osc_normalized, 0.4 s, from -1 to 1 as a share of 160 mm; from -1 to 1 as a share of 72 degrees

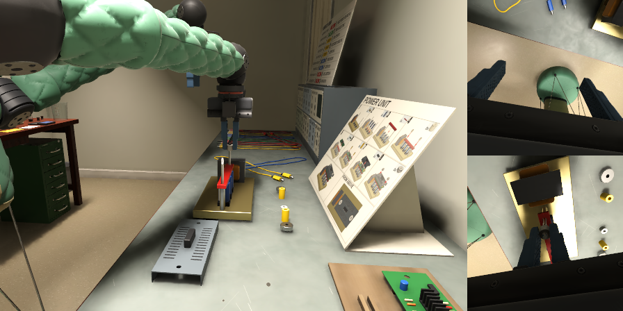R 802 79 940, 0 0 -100, 100 -5 0, 15. L 671 310 1091, 0 1 -100, 0 -100 -1, 110. Camera 841 -711 1107, -4 97 -24, 100 4 1

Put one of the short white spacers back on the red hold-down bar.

[-0.003, -0.003, -0.205, 0.000, 0.000, 0.000, 1.00, 0.002, 0.000, -0.001, 0.000, 0.000, 0.000, -0.99]
